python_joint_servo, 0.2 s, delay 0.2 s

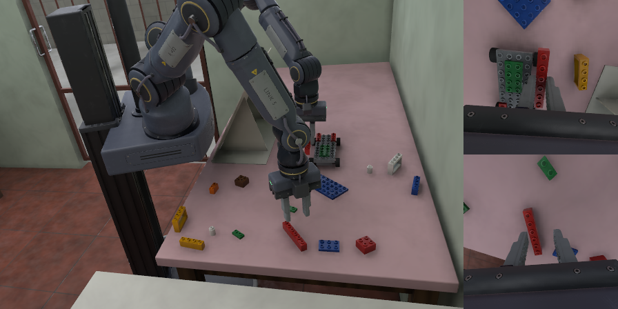R joints 46 40 6 110 -52 25 -93, 345 -427 805, 0 0 -100, 99 15 0, 38. L joints -24 76 17 76 -45 50 -43, 457 -118 825, -1 0 -100, -95 32 0, 14. Torso joints 574. Base. Camera 198 -1153 1417, 2 87 -50, 99 -10 -14
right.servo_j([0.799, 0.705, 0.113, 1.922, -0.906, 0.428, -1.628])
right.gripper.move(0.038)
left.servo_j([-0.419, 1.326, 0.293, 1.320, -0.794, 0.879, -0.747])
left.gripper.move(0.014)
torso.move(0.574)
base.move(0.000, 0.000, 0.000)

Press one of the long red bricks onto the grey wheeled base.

right.servo_j([0.865, 0.747, 0.121, 1.901, -0.958, 0.402, -1.764])
left.servo_j([-0.374, 1.367, 0.287, 1.239, -0.797, 0.893, -0.822])
left.gripper.move(0.000)
